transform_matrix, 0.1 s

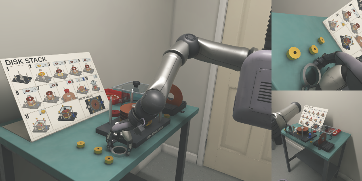R 409 222 12, 0 0 -100, 99 14 0, 46, tips 13 10 104, 20 69 105, 5 69 105, -8 34 54. Base. Camera 33 727 388, 52 -81 -27, -83 -55 5
matrix: -0.139 0.990 -0.002 0.409 0.990 0.139 0.004 0.222 0.004 -0.001 -1.000 0.012; gripper: 0.046; thumb: 0.013 0.010 0.104; index: 0.020 0.069 0.105; middle: 0.005 0.069 0.105; ring: -0.008 0.034 0.054
base: 0.000 0.000 0.000

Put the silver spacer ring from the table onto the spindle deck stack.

matrix: -0.138 0.990 -0.003 0.410 0.990 0.138 0.004 0.222 0.004 -0.003 -1.000 0.025; gripper: 0.031; thumb: 0.013 0.021 0.103; index: 0.019 0.063 0.105; middle: 0.005 0.064 0.104; ring: -0.008 0.034 0.052
